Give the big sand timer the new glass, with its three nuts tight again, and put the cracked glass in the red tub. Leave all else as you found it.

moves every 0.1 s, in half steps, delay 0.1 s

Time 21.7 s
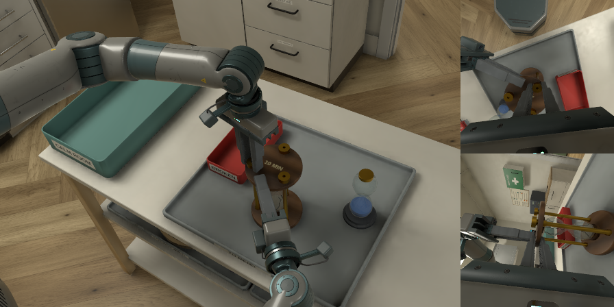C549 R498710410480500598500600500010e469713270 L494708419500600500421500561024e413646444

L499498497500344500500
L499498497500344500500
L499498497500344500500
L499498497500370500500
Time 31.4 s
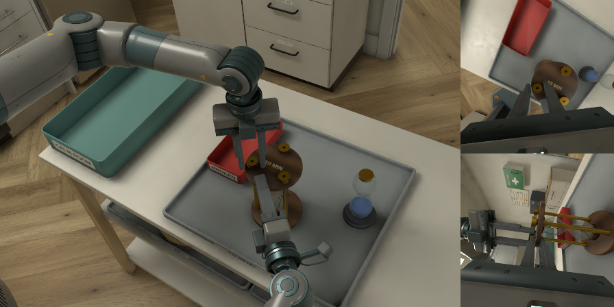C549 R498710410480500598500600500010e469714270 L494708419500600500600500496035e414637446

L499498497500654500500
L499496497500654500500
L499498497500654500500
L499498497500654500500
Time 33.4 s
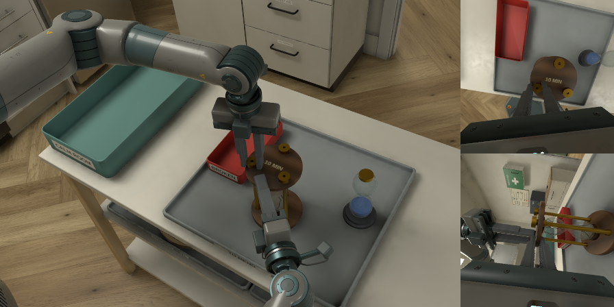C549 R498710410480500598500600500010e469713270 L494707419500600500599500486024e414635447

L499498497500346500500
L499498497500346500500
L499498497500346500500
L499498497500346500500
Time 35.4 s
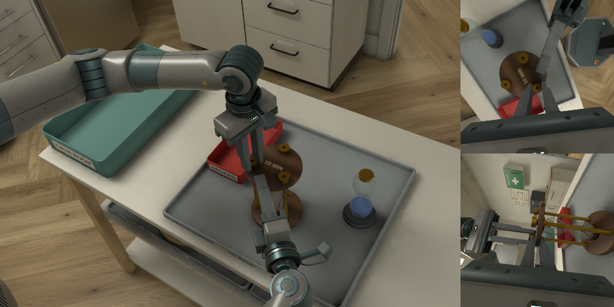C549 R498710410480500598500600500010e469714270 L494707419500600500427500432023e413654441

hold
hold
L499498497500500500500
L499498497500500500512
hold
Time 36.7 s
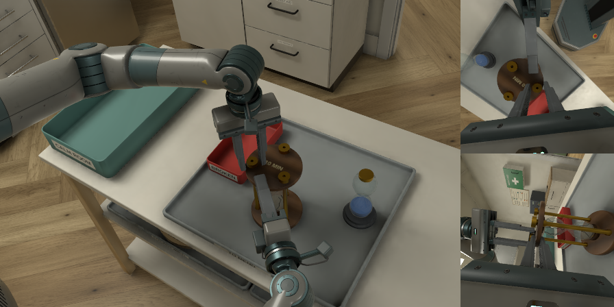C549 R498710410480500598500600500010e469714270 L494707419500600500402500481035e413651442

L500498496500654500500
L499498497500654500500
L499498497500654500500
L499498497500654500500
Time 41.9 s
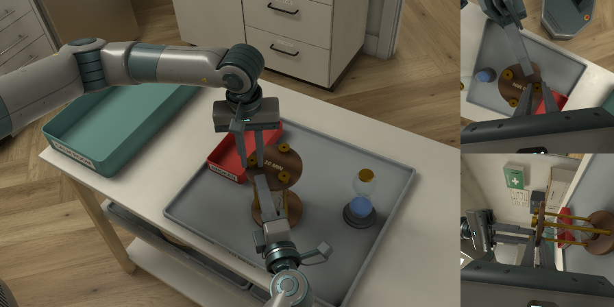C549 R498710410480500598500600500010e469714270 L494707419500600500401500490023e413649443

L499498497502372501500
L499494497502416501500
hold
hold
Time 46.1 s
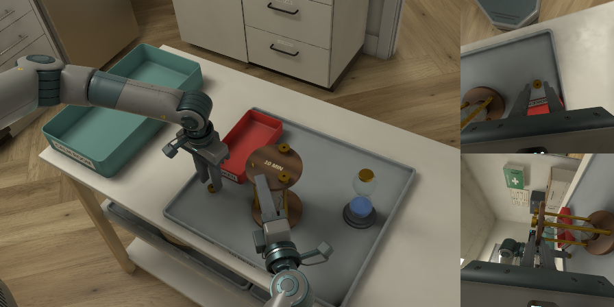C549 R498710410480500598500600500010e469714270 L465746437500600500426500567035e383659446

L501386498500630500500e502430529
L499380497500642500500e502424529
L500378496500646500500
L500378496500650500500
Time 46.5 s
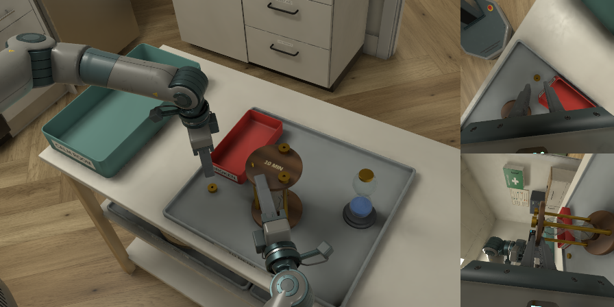C549 R498710410480500598500600500010e469714270 L465729437500600500487500599035e382648450

L507384492499650502500
L516394487501650503500
L528408478501650503500
L541420471500652500500
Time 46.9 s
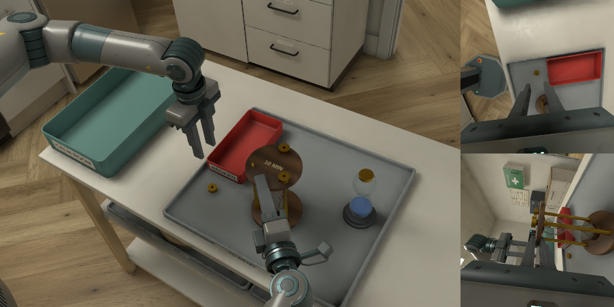C549 R498710410480500598500600500010e469714270 L466711436500600500564500577035e383638453

L556436459500652500500
L572450451500650500500
L587466441500650500500e605478484
L600480433502650501500e619486475
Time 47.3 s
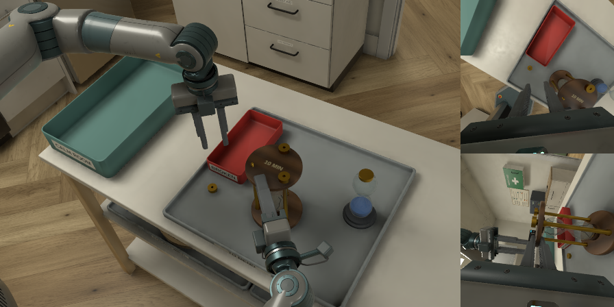C549 R498710410480500598500600500010e469714270 L475701430500600500600500505035e392633453

L609490428502650501500e626488467
L612494425500650500500
L611496427500648500500
L608496430500642500500
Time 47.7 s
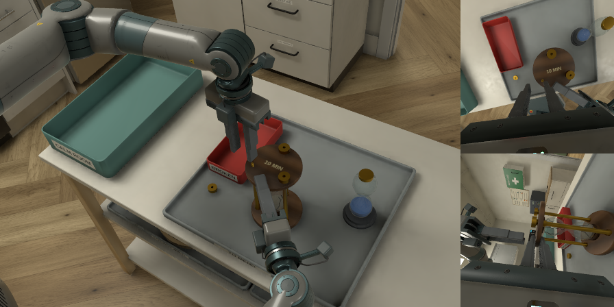C549 R498710410480500598500600500010e469714270 L493700419500600500571500430035e410631449

L595498438501624498500
L578498446501604498500
L558498460501576498500
L539498472501552498500
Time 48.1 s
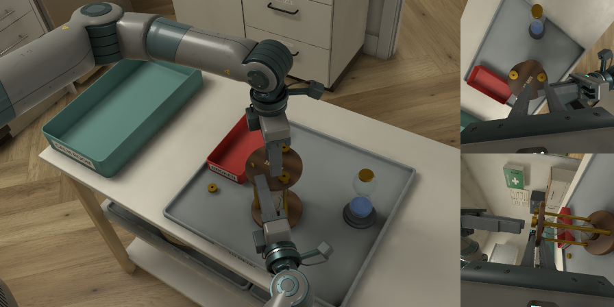C549 R498710410480500598500600500010e469714270 L508700410500600500512500401035e427630441

L522498483501530498500
hold
hold
hold
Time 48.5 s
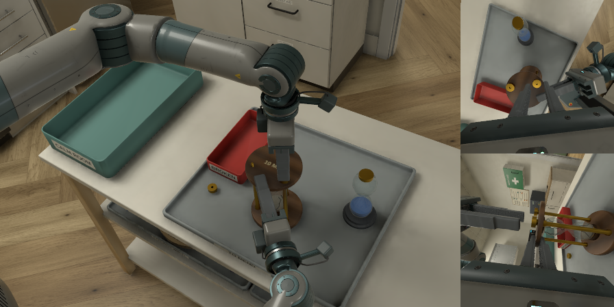C549 R498710410480500598500600500010e469714270 L511700407500600500494500400035e432629439

hold
L498510499
L498522499
L498534499
L498540499
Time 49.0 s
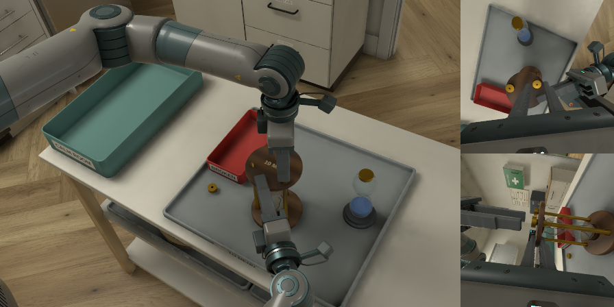C549 R498710410480500598500600500010e469714270 L511701408500600500494500400035e432630438

L498534499
L499528497
hold
L499508497500500500481
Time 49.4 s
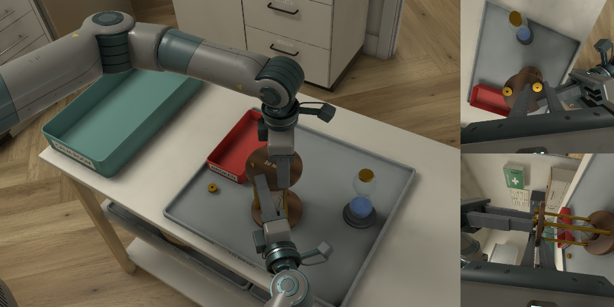C549 R498710410480500598500600500010e469714270 L511707408500600500494500400035e432633438

hold
hold
hold
L499498497500492500500
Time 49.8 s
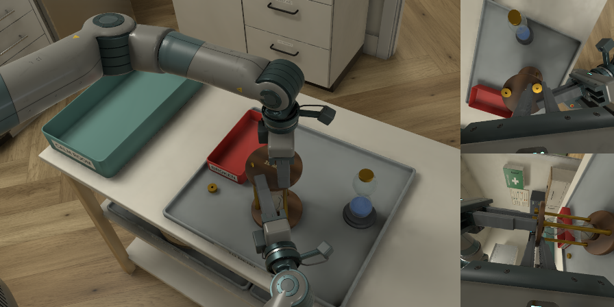C549 R498710410480500598500600500010e469713270 L511708408500600500494500400024e432634438

L499498497500452500500
L499498497500408500500
L499498497500372500500
L499498497500356500500
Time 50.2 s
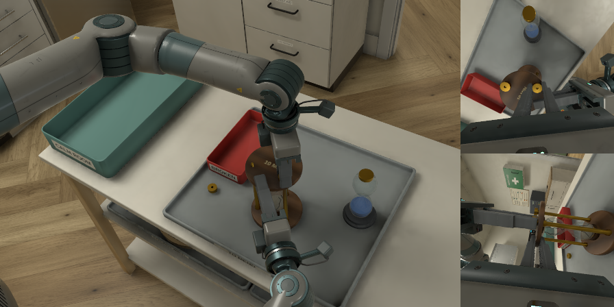C549 R498710410480500598500600500010e469714270 L511708408500600500523500403024e432634438

L499498497500350500500
L499498497500348500500
L499498497500346500500
L499498497500346500500
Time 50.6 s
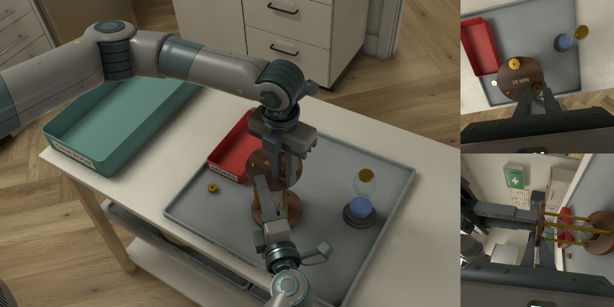C549 R498710410480500598500600500010e469714270 L511708408500600500587500450024e432637437

L499498497500346500500
L499498497500346500500
L499498497500346500500
L499498497500346500500
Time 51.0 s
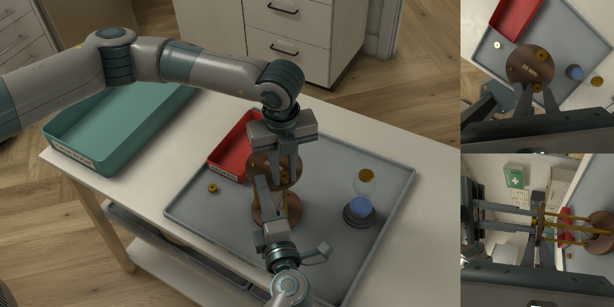C549 R498710410480500598500600500010e469714270 L511708408500600500595500532024e431640436

L499498497500346500500
L499498497500346500500
L499498497500346500500
L499498497500346500500
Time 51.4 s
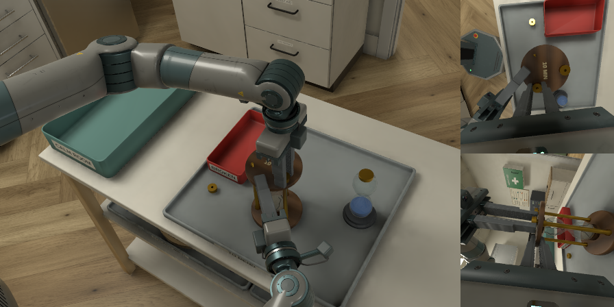C549 R498710410480500598500600500010e469713270 L511708408500600500539500592023e431644435

L499498497500346500500
L499498497500346500500
L499498497500346500500e502536484
L499498497500346500500
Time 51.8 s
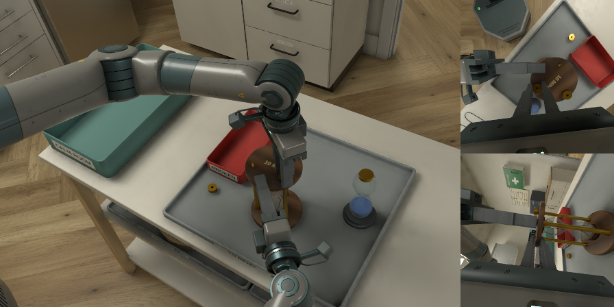C549 R498710410479500598500600500010e469714270 L511708408500600500457500590023e431648434

L499498497500346500500
L499498497500346500500
L499498497500346500500
L499498497500346500500
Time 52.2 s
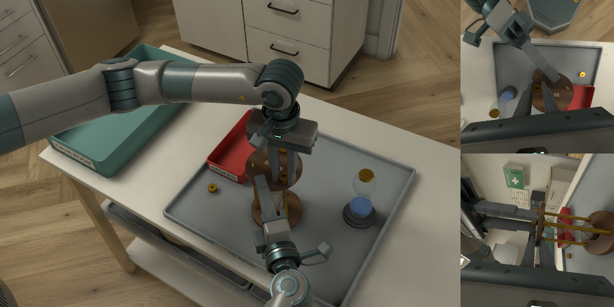C549 R498710410479500598500600500010e469714270 L511708408500600500404500528023e431654431

L499498497500346500500
L499498497500354500500
L499498497500392500500
hold
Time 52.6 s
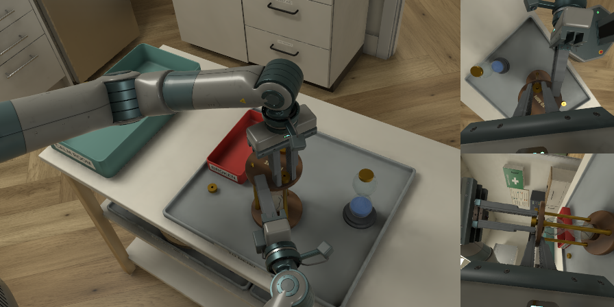C549 R498710410479500598500600500010e469714270 L511708408500600500414500448023e431659428

hold
hold
hold
hold
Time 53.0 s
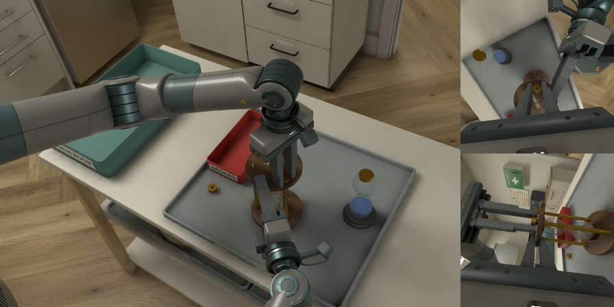C549 R498710410479500598500600500010e469714270 L511708408500600500425500434023e431661427

L499498497500500500512
hold
hold
hold
L499498497500508500500
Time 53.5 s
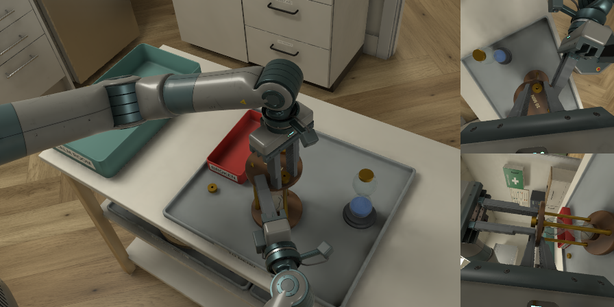C549 R498710410479500598500600500010e469714270 L511708408500600500425500434035e431661427

L501498498500548500500e501456524
L499498497500594500500e502436535
L498496499500628500500
L496498499500646500500
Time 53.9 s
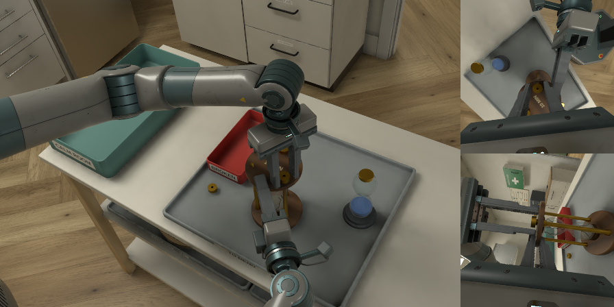C549 R498710410479500598500600500010e469714270 L512708408500600500409500459035e431657429

L498498499500652500500
L499498497500654500500
L499498497500654500500
L499498497500656500500
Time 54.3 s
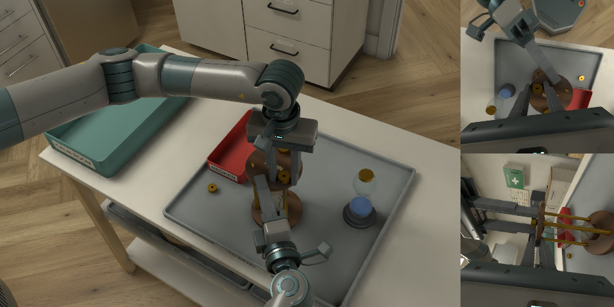C549 R498710410479500598500600500010e469714270 L511708408500600500408500539035e431649433

L499498497500656500500
L499498497500656500500
L499498497500656500500
L499498497500656500500
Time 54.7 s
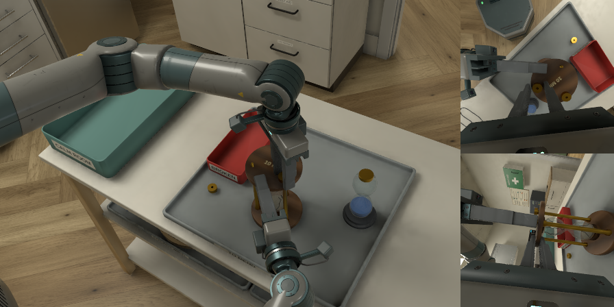C549 R498710410479500598500600500010e469714270 L511708408500600500470500595035e431645435

L499498497500656500500
L499498497500656500500
L501498498500656500500
L499498497500656500500
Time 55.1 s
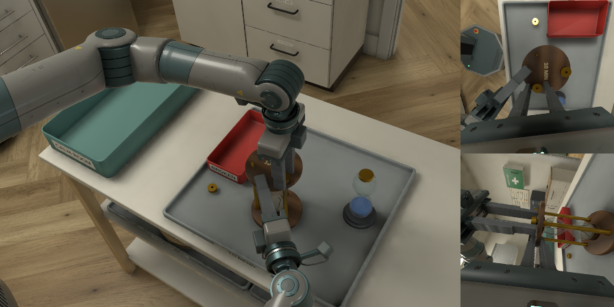C549 R498710410479500598500600500010e469714270 L511708408500600500552500585035e431640436

L501496498500654500500
L499498497500654500500
L499498497499656502500
L498498499500656500500
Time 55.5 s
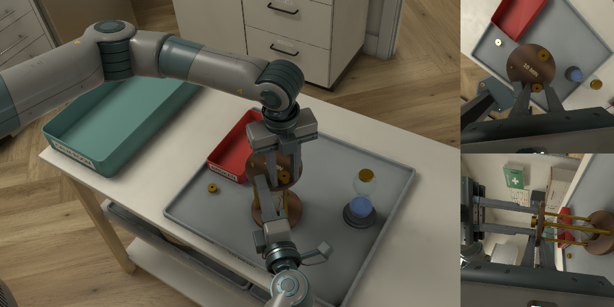C549 R498710410479500598500600500010e469714270 L511708408500600500599500517035e432637437

L501498498500656500500
L499498497500648500500
L499498497500608500500
L499498497500562500481
